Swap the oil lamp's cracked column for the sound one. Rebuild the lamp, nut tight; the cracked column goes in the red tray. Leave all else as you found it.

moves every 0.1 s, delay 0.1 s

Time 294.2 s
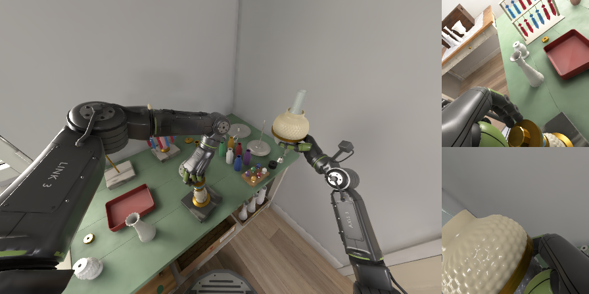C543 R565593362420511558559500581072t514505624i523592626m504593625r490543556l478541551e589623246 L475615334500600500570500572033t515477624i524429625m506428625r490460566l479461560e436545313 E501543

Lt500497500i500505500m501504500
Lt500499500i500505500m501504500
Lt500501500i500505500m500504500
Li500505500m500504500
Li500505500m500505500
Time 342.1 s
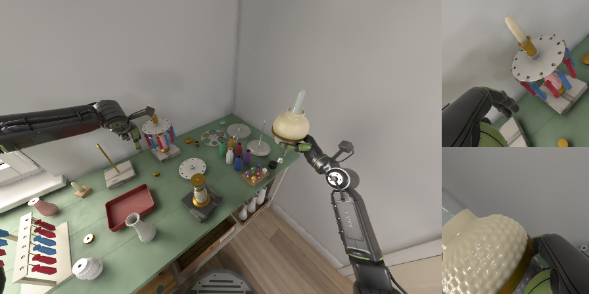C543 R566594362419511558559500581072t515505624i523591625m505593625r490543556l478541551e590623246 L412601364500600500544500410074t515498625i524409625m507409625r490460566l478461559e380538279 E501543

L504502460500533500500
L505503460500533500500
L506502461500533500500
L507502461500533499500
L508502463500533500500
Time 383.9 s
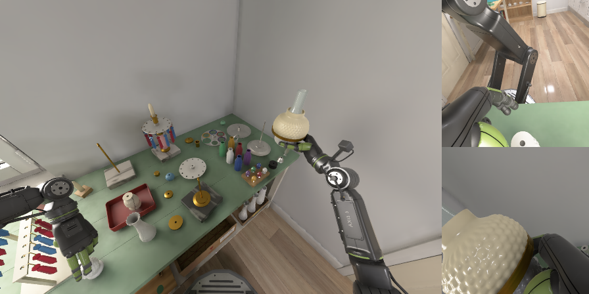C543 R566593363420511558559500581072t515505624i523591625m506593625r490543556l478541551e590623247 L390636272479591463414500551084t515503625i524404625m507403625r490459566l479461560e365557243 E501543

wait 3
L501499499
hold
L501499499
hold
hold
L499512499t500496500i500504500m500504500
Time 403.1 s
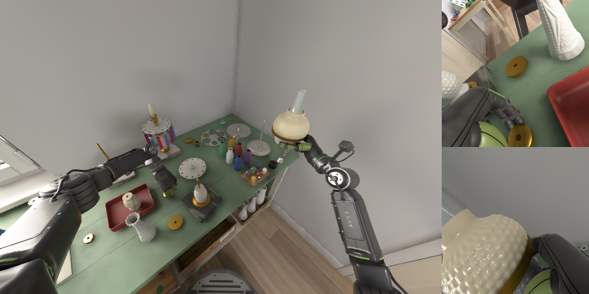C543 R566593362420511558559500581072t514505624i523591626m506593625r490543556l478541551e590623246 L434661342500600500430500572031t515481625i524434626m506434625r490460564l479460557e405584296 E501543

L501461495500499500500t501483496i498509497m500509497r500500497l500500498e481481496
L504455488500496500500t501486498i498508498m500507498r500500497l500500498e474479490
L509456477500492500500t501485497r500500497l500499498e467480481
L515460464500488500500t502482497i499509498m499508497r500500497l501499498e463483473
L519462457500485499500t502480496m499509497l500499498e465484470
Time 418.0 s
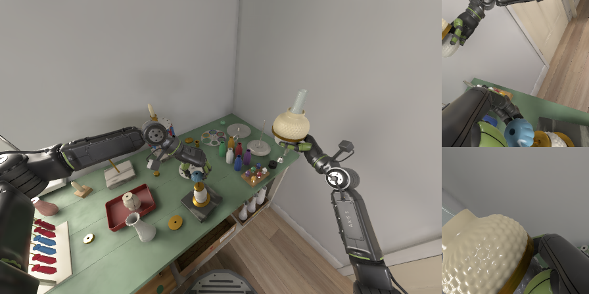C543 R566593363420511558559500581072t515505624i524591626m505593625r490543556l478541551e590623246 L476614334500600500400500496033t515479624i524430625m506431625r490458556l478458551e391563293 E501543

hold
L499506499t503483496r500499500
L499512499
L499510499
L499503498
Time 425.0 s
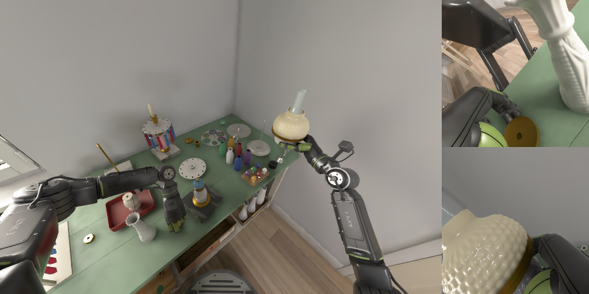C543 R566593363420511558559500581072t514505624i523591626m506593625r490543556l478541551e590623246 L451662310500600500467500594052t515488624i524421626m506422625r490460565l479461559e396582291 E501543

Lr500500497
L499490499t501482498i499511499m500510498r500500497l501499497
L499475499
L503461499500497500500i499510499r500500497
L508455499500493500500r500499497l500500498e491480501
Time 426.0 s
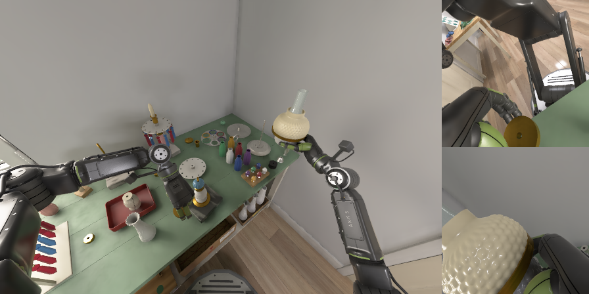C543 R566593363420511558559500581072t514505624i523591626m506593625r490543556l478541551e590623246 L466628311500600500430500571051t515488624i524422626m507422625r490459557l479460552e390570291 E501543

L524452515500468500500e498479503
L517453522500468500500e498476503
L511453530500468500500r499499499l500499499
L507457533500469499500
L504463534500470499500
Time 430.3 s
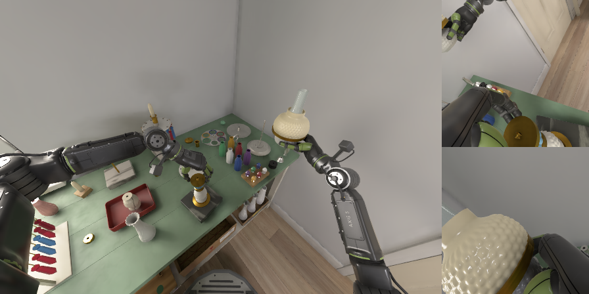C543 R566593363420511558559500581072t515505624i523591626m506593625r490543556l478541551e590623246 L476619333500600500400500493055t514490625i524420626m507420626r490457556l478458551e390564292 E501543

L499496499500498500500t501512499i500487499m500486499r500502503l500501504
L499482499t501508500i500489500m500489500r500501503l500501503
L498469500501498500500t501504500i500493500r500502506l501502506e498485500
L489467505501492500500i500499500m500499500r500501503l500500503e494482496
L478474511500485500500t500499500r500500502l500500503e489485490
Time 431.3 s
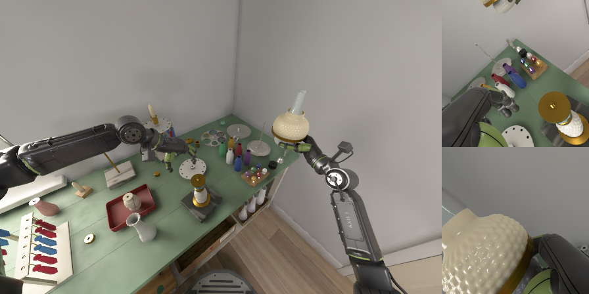C543 R566594363420511558559500581072t515505624i523591626m506593625r490543556l478541551e590623246 L458609344500600500421500438074t515498625i524409625m507408626r490459564l478460558e381557282 E501543

L467505518500467500500
L467506519500467500500r500501501l500501501
L467506519500467500500r500501501e498500497
L466506519500467501500e500497501
L467504519500468501500e502500503
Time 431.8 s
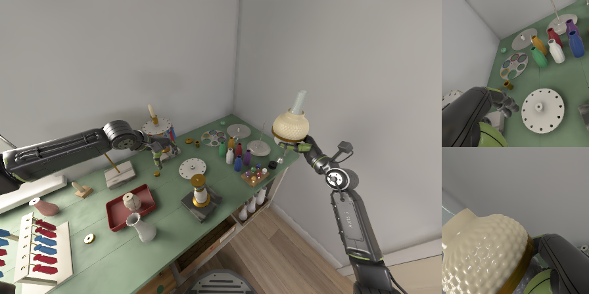C543 R566593363420511558559500581072t515505624i523591626m506593625r490543556l478541551e590623246 L440612355500600500471500404074t515498625i524409625m507408626r490460566l478461560e378556278 E501543

L467504518500468500500e503504504
L467504519501467500500e505503507
L466507519500467500500e508504511
L467507519500467500500e511503515
L468507518500467501500
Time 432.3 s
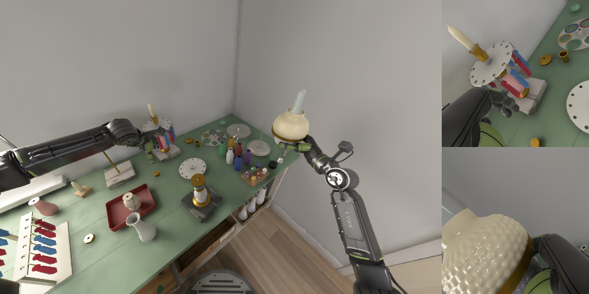C543 R566593363420511558559500581072t515505624i523591626m506593625r490543556l478541551e590623246 L422615366501600500531500405074t515498625i524409625m507408626r490460566l478461560e381558282 E501543

L469511517500469501500
L477523513500477500500
L486535507500486500500
L493542502501493501500
L498544499
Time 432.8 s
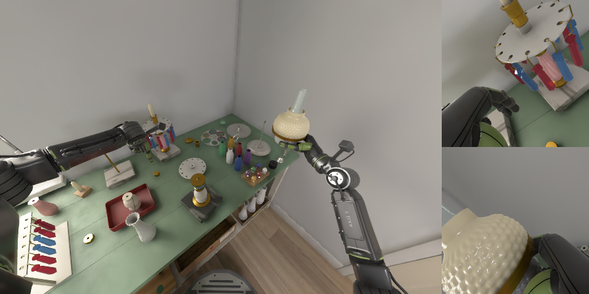C543 R566593362420511558559500581072t515505624i523591626m506593625r490543556l478541551e590623246 L411629372500600500563500423074t515498625i524409625m507408626r490460566l478461560e387564288 E501543

L500546498500500500500e510518506
L500544498e511517506
L501537499e510515504
L501527498
Rt505555483i498469497 L500513499
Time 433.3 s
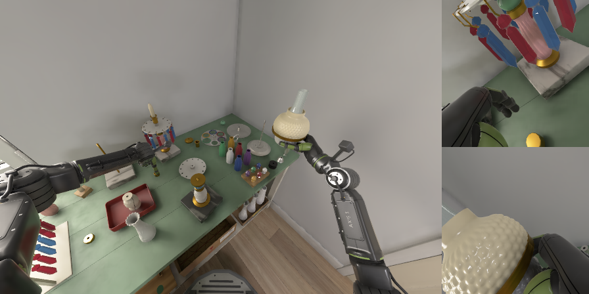C543 R566593362420511558559500581072t515505624i523591626m506593625r490543556l478541551e590623246 L411650372500600500563500423074t515498625i524409625m507408626r490460566l478461560e391572290 E501543

hold
hold
hold
L500499498
L500501498t500495500i500506500m500506500
L500509497t500489500i500512500m500512500
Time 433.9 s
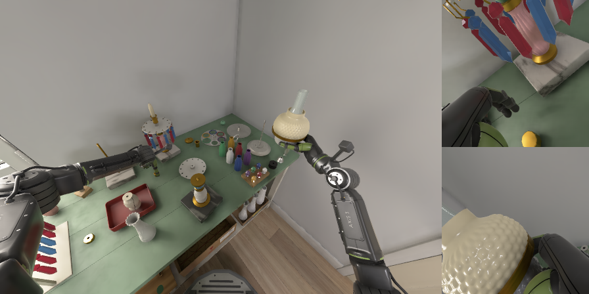C543 R566593362420511558559500581072t515505624i524591626m506593625r490543556l478541551e590623246 L411652372500600500563500423074t515498625i524409625m507408626r490460566l478461560e392574291 E501543

L500518497t500489500i500512500m500512500
L500520497t500489500i500505500m500506500
L500516498t500497500i500505500m500505500
L500508499t500498500
Lt500501500i500501500m500502500
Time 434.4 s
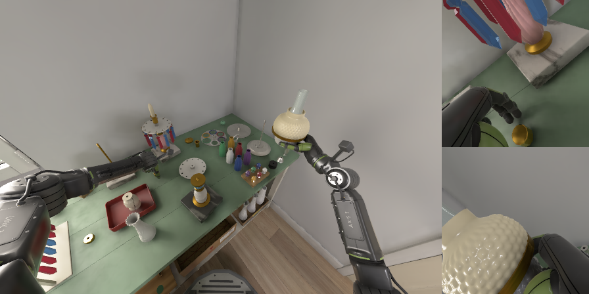C543 R566593362420511558559500581072t515505624i524591626m506593625r490543556l478541551e590623246 L411661372500600500563500423048t515485625i524422625m507422626r490460566l478461560e395578291 E501543

Lt500493499i499503500m500504499r500500499l501499499
Lt500497500i500502500m500502500r500499500l501500500
Lt500491499i500505500m500505499r500500498l501500498
Lt500502500i500499500m500499500r500500501l500500501
Lt500496500i500505500m500505500
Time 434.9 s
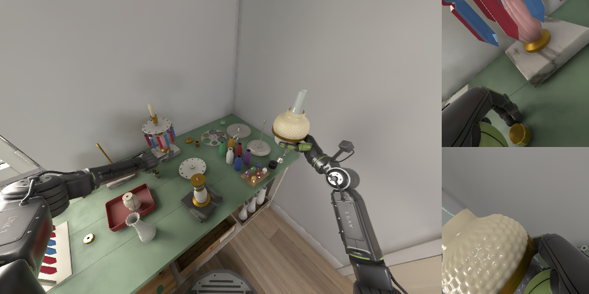C543 R566593362420511558559500581072t515505624i524591626m506593625r490543556l478541551e590623246 L411661372500600500563500423037t515479624i524427625m507427625r490460565l479461559e395578291 E501543

Lt500497500i500505500l500500501
hold
Lt500496500i500505500m500505500
Lt500497500i500505500m500505500
Lt500497500i500505500m500505500
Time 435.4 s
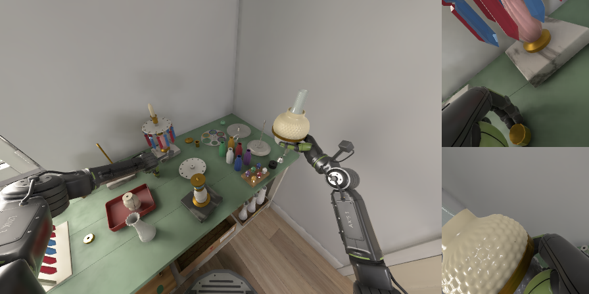C543 R566593362420511558559500581072t515505624i524591626m506593625r490543556l478541551e590623246 L411661372500600500563500423028t515475624i524433626m507432625r490460566l479461560e395578291 E501543

Lt500497500i500506500m500505500
Rt507555483i496469497m500469493 Lt500501500i500501500m500505500
Lm500503500
Lt500494499i499504499m500501499r500500499
Lt501487497i499507498m500503498r500500497l500500497
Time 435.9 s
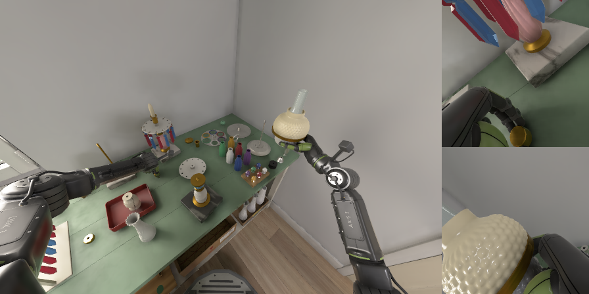C543 R566593362420511558559500581072t515505624i523591626m505593625r490543556l478541551e590623246 L411661372500600500563500423024t515476624i524436626m507438626r490460566l479461560e395578291 E501543

Lt500490498i499505499m500502499l501500497
L500491499t501490498m500503499r500500497
L500476499t501490498i499505499r500500497l501499497
L502463497501503500500i499506498m499504498
L508457494501507500500r500500497l500500498e485478494
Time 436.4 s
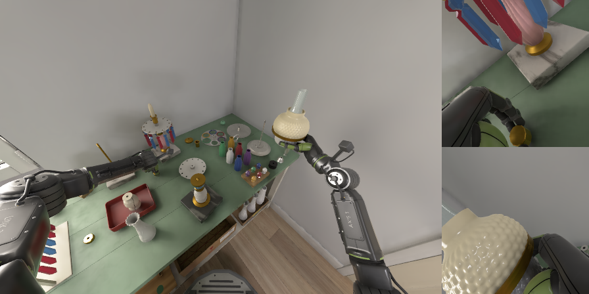C543 R566593362420511558559500581072t516505624i523591626m505593625r490543556l478541551e590623246 L411657372500600500563500423021t515473624i524436626m507437625r490460562l479461556e393577290 E501543

L517459488500515500500t501488497i499507498m500505498r500500497l500500498e484476492
L527463482499523500500t501487497i499507498m500505498l500500498
L533468479500528500500t501486497i499508498r500499497l500499498
L536470478500531500500l500499498
L537470477500531499500m500506498
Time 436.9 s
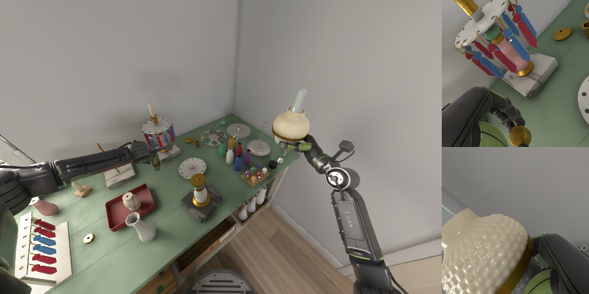C543 R566593363420511558559500581072t516505624i523591626m505593625r490543556l478541551e590623246 L424636364499600500530501405021t515473624i524437626m506437625r490459558l479460552e383564283 E501543

L537470477500531499500r500499499l500499499
Rt504555483 L536470477500531500500
L536471478500531500500e496484497
L536471478500531499500r499498499
L536470477500530499500
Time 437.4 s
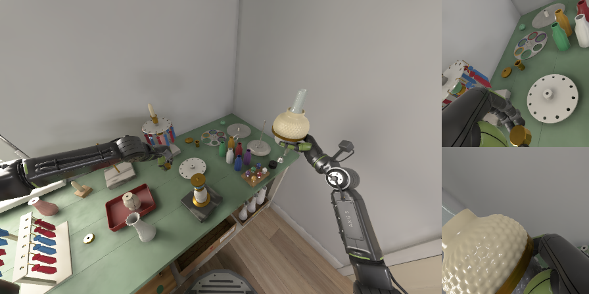C543 R566593363420511558559500581072t515505624i523591626m505593625r490543556l478541551e590623246 L444621352499600501473500404021t515473624i524437626m506437625r490458556l478459551e379557280 E501543

L536470477500531500500
L536470477500531500500
L536471477499531500500
L536471477499531500500
L535474478500530500500
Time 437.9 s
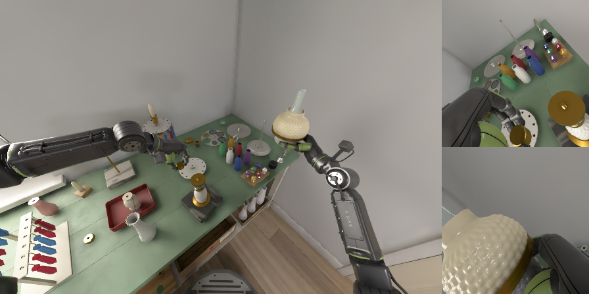C543 R566593363420511558559500581072t515505624i523591626m505593625r490543556l478541551e590623246 L461607342500600500430500429021t515473624i524437626m506437625r490457556l478458551e381553283 E501543

L533482479500528499500
L525495484500521499500e514499515
L513509491500512499500
L504514496500504500500
L500508498500501500500
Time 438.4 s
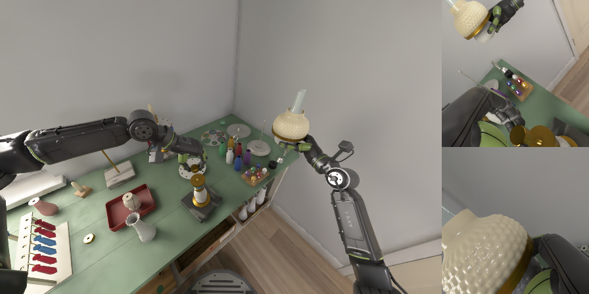C543 R566594363420511558559500581072t515505624i523591626m505593625r490543556l478541551e590623246 L476603333500600500406500465021t515473624i524437626m506437625r490457556l478458551e387552290 E501543

L499501498
hold
hold
L500508500
L500517500
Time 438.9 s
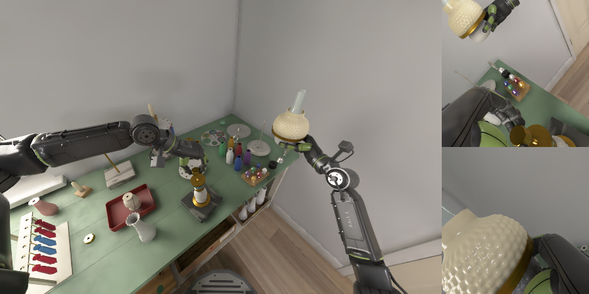C543 R566594363420511558559500581072t515505624i523591626m505593625r490543556l478541551e590623246 L476605333500600500406500466021t515473624i524437626m506437625r490457556l478458551e387553290 E501543

L500518499
L500513499
L500510499
L499507499
Rt503555483m502469493 L499503499
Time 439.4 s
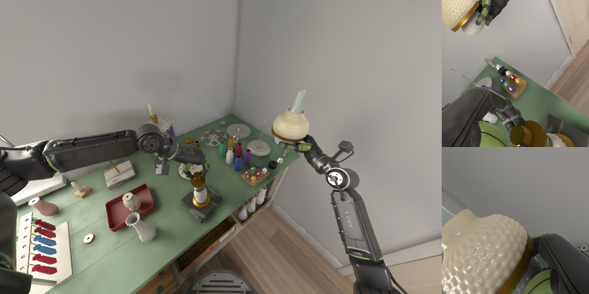C543 R566594363420511558559500581072t515505624i523591626m505593625r490543556l478541551e590623246 L476613333500600500406500466021t515473624i524437626m506437625r490457556l478458551e388556290 E501543

hold
hold
L499499498
L499499498500503500500
L499499499500516500500
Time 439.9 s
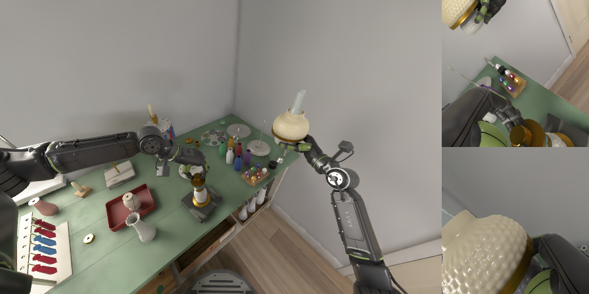C543 R566594363420511558559500581072t513505624i523591626m506593625r490543556l478541551e590623246 L476614333500600500406500466021t515473624i524437626m506437625r490457556l478458551e388557290 E501543

L499499500500530500500e512516510
L500499500500541500500
L499499499500549500500
L499499499500554499500
Rt506555483 L499499498500555499500e541503527
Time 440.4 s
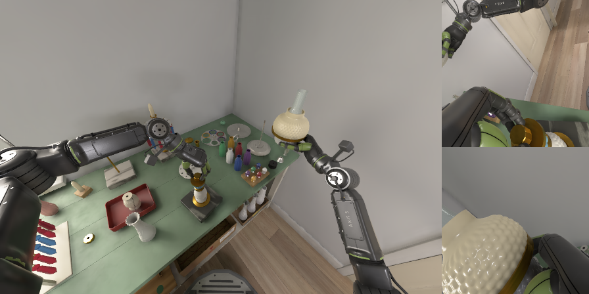C543 R566593363420511558559500581072t513505624i524591626m506593625r490543556l478541551e590623247 L476614334500600500405500532020t516472624i524436626m506437625r490457556l478458551e399564299 E501543

L499499498501556500500
L499499498501556500500e548492525
L499500498501556500500t499487496i498509497m500506498
L499500498501555500500e545489517
L499500498500555500500e543475514
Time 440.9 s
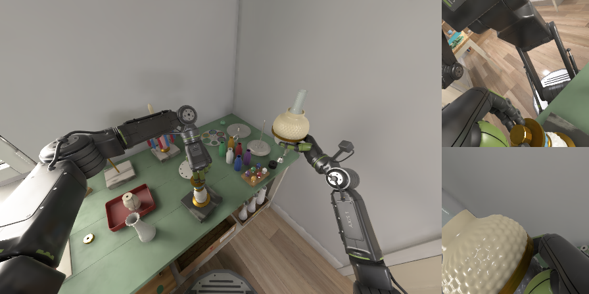C543 R565593362420511558559500581072t514505624i524591626m506593625r490543556l478541551e589623246 L476614333501600500478500598020t516472624i524436626m506437625r490457556l478458551e422561310 E501543

Re500500502 L499500498501555500500e539463510
L498500499501552500500e531471506
L498500499501547500500
L498500499501532500500e511493501
L498500499501515500500
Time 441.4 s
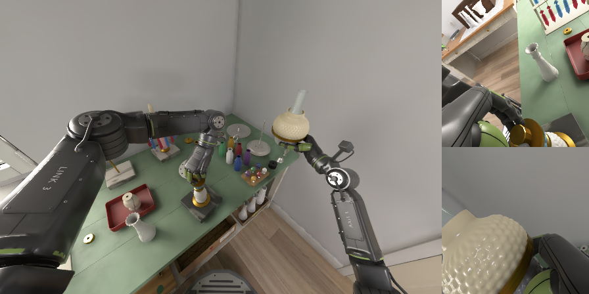C543 R565593363420511558559500581072t514505624i524591626m506593625r490543556l478541551e589623246 L476614333500600499564500577020t516472624i523436626m507437626r490457556l478458551e434549313 E501543

hold
hold
Rt507555483 L499500499500500500500
hold
hold
